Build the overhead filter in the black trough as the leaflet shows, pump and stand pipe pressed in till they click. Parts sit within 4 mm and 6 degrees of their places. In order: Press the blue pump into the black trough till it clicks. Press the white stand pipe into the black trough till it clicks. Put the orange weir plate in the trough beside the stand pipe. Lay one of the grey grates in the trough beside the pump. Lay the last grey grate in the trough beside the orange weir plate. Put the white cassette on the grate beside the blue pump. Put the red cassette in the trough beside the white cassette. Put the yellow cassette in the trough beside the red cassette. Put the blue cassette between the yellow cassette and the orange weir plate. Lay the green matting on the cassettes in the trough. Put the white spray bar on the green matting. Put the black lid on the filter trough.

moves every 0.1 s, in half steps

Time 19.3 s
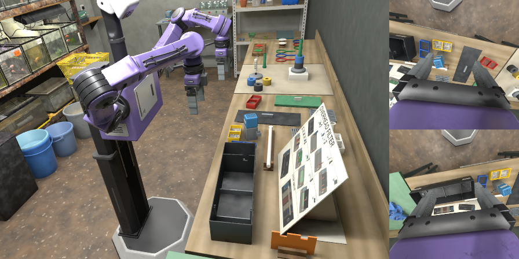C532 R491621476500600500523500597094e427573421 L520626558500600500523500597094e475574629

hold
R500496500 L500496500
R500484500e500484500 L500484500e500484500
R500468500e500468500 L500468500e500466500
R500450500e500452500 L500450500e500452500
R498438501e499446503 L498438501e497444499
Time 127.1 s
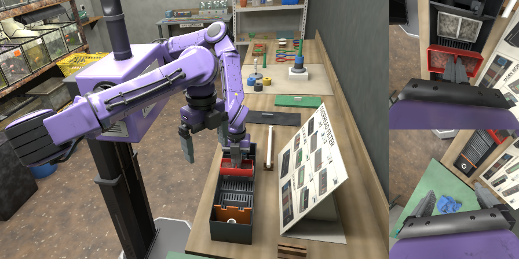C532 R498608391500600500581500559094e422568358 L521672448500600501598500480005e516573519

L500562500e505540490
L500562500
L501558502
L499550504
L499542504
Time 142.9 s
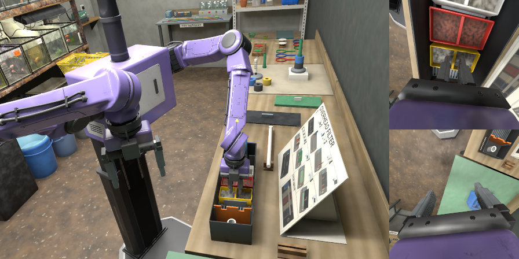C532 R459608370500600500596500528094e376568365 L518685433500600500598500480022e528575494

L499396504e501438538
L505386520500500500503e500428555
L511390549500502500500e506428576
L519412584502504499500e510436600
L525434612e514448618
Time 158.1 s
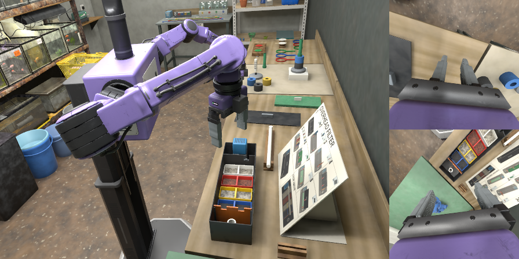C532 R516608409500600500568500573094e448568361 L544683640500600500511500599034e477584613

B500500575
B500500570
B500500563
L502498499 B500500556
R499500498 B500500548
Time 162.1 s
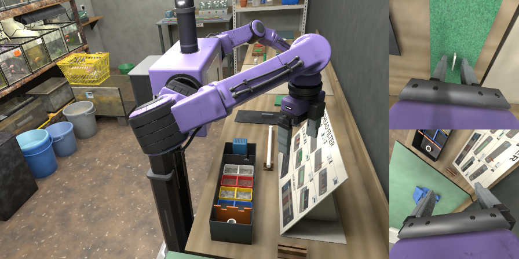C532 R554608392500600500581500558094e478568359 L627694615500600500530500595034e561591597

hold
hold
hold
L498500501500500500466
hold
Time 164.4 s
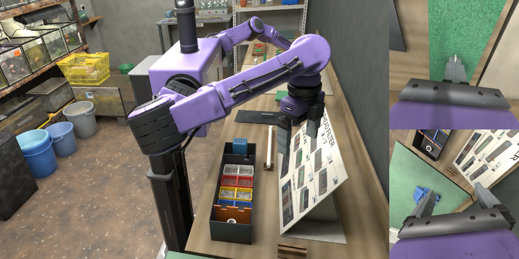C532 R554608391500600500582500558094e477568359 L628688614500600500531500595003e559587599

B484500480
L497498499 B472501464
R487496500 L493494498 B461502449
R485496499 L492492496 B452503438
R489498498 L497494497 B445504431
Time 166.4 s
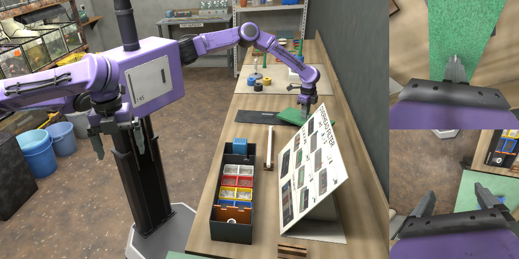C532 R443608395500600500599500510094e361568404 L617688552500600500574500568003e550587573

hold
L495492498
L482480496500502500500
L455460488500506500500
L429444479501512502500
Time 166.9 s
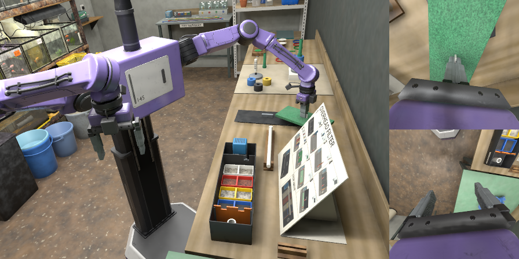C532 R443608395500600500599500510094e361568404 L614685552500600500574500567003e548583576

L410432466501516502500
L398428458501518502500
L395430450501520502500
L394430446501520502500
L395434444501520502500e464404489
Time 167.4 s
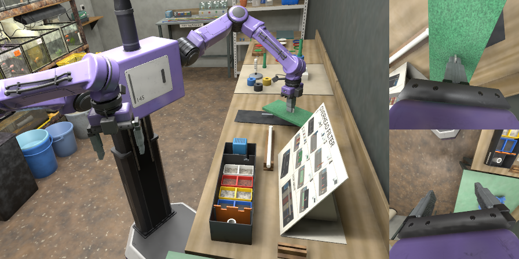C532 R443608395500600500599500510094e361568404 L594670542501600500583500556003e539570588

L395436442501520502500e464386460
L396442435501522502500e464390445
L397444430501522502500e464414453
L400450421501524502500e471438461
L404454415499524503500e479454465
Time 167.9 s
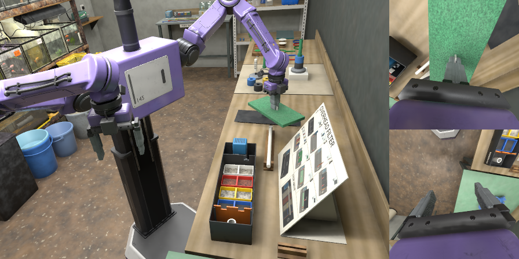C532 R443609395500600500599500510094e361568404 L571658528501600500591499542003e532549579

L410460409499526503500e488464460
L415466403498526501500e493470450
L420472395500526500500e501478438
L426476386500526500500
L434482381501526502500
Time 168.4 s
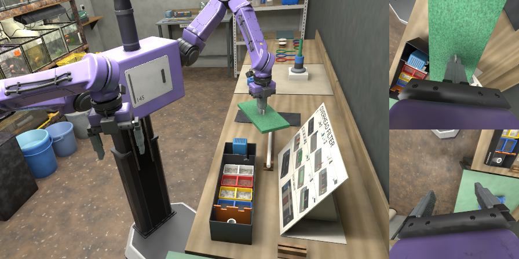C532 R443608395500600500599500510094e361568404 L554650507501600501597499524003e531543567

L439488377499526503500
L449494374499526503500
L454500370498526501500e512512396
L461506367498526501500
L467512365498526501500
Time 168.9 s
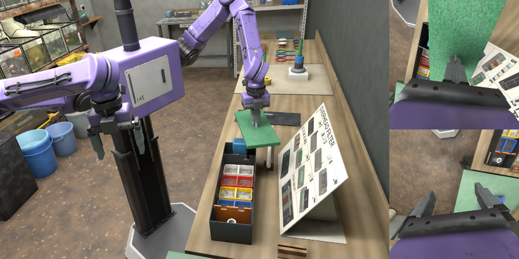C532 R443608395500600500599500510094e361568404 L543649480501600501600499505003e533543545

L473520365496524501500
L480526365498524501500
L486532365498522501500
L492536369498522501500
L496548381498520501500
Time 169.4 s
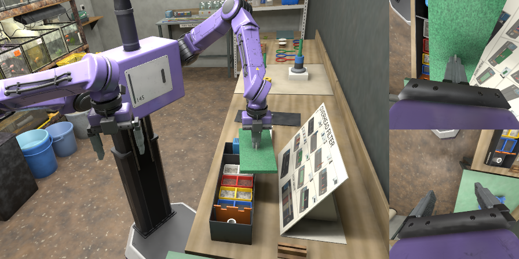C532 R443608395500600500599500510094e361568404 L540655451500600501599500488003e532553521

L499556401498516501500e495582421
L500556434498510501500
L501546466
L500528487
hold
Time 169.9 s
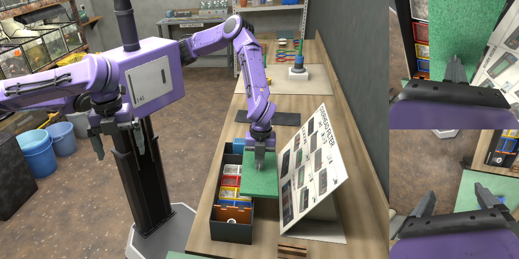C532 R443608395500600500599500510094e361569404 L540665438500600501598500481003e532566509

hold
hold
hold
hold
hold
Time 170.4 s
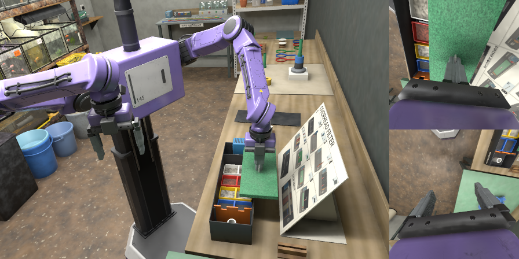C532 R443608395500600500599500510094e361569404 L540665438500600501598500481003e532566509

L487500505
L470500506
L446502511
L431502514498502501500
L421504515
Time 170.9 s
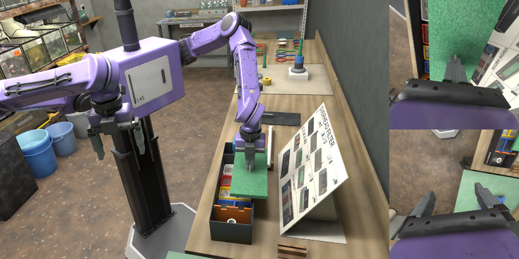C532 R443608395500600500599500510094e361569404 L530666439500600500598500480003e530563508

L422504515
L441512513500500500500
L465522508
L486530503
L496536501
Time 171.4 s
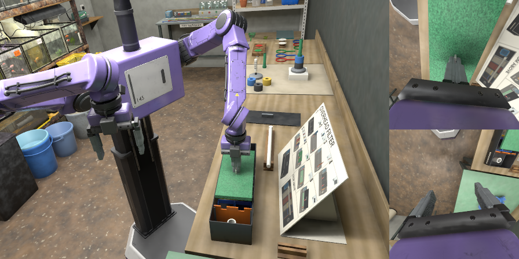C532 R443608395500600500599500510094e361569404 L521670441500600500598500480003e526560506

L500542500e506528487
L500550500
L500554500
L500556500
L500546500
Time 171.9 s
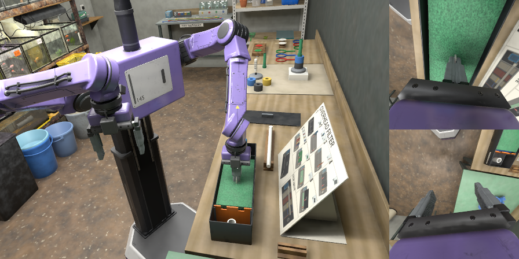C532 R443608395500600500599500510094e361568404 L521681441500600500598500480003e526567503

L500532500
L502516499
hold
hold
hold
L500500500500500500517
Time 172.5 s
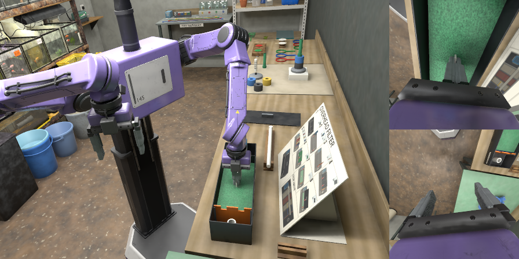C532 R443608395500600500599500510094e361568404 L521684441500600500598500480003e526570501

hold
hold
hold
L501498502
L501486502
L500472500
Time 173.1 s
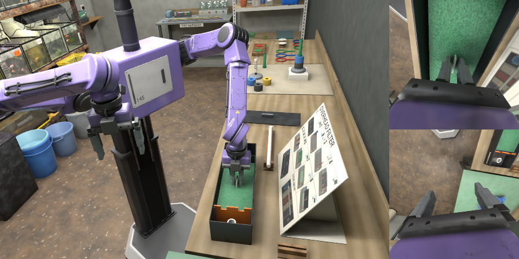C532 R443608395500600500599500510094e361568404 L521684441500600500598500480020e526570501

L498452501
L501436504500500500503
L511418519e512446545
L525410542500500500504
L547426572500502500500
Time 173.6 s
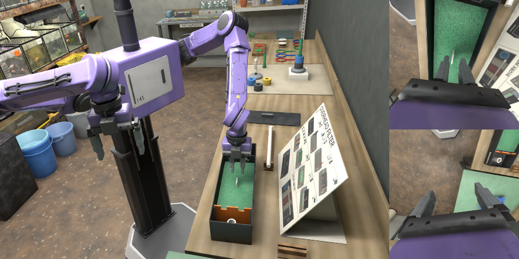C532 R443609395500600500599500510094e361569404 L522669444500600499598500480025e527560508

L562450597500502500503
L571474611
L575488616503502501504e542476602
L576498617503502501500e543490604
L576508617503502501503
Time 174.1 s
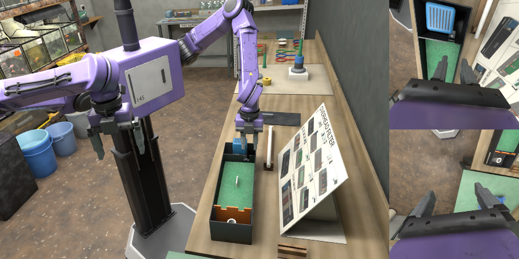C532 R443608395500600500599500510094e361568404 L537662466500600499598500478032e535551530

L576518617
L575524616502502499503
L573532616e526520591
L572540613502502499500
L571548611500502500500
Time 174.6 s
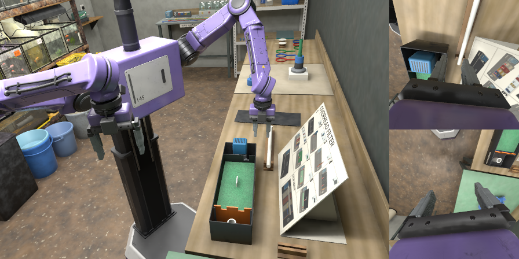C532 R443608395500600500599500510094e361568404 L553667491500600499597500477038e542554551

L570554607
L566558602502502499500e517542571
L558556592502502499503
L543548568
L528534543
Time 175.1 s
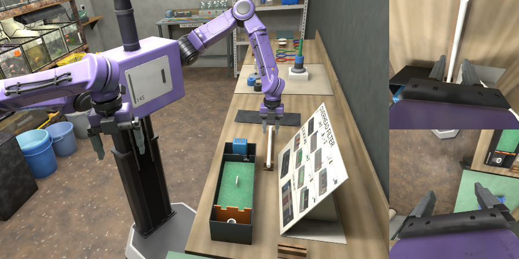C532 R443608395500600500599500510094e361569404 L566679512499600499597500476041e545563566

L511520519
L505508507
hold
hold
hold
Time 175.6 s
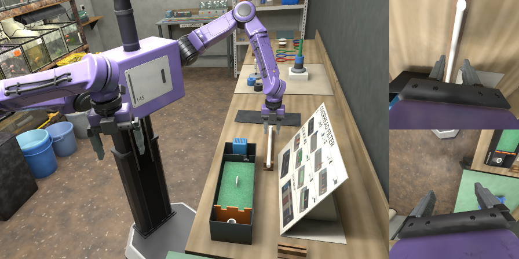C532 R443608395500600500599500510094e361568404 L568682514500600500597500476041e546564566

hold
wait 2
L496512501
L495528504
L494548506
L496562506
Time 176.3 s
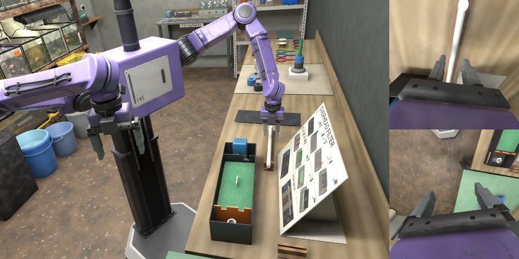C532 R443608395500600500599500510094e361568404 L567685515500600500597500476041e547566564

L498560505
L499548503e512528481
L500528500e507518491
Le504510499
hold
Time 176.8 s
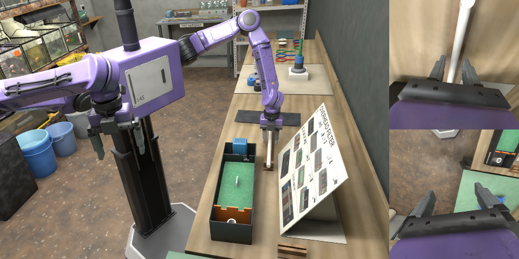C532 R443608395500600500599500510094e361568404 L567695515500600500597500476041e549571560

hold
hold
L500500500500500500460
hold
hold
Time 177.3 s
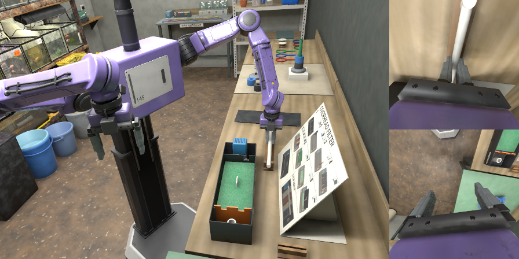C532 R443608395500600500599500510094e361568404 L567695515500600500597500476015e549571561

hold
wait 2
L498486501
L498468501
L497436497
L495410493e475450537
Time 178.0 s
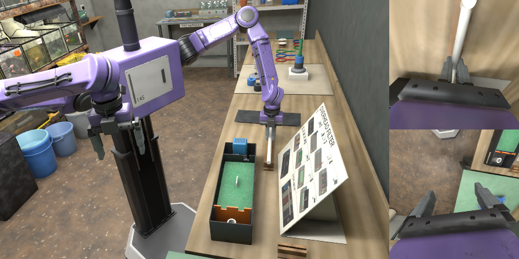C532 R443608395500600500599500510094e361568404 L567688515500600500597500476015e548568563

L488392477e470444530
L475390460e469442513
L461406433500498500500e476446479
L450426414e482454449
L442448397e488464426
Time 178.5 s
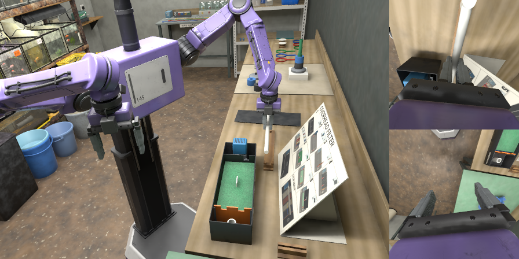C532 R443608395500600500599500510094e361568404 L560668503501600500597499477015e542556563

L438462390501498502500e489472415
L435470387e487480409
L435474387e484484408
L435474387498498501500e481488409
L435474387e477492411
